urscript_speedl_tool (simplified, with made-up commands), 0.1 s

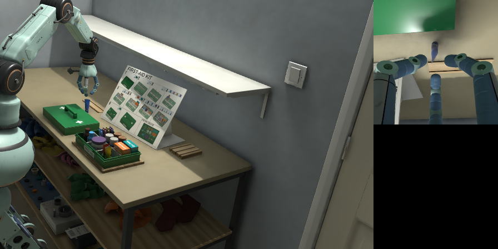R -421 668 1911, 1 100 0, -8 0 100, 31, tips 0 -24 147, 20 12 146, -20 11 146. Base. Camera 779, 5 38 93, 99 -14 0

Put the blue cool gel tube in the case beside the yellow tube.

speedl(in_tool([-0.007, 0.006, 0.055, 0.00, 0.04, -0.04]), a=5)
rq_move(198)
set_thumb([0.000, 0.000, 0.000])
set_index([0.000, 0.000, 0.000])
set_middle([0.000, 0.000, 0.000])
set_base([0.000, 0.000, 0.00])
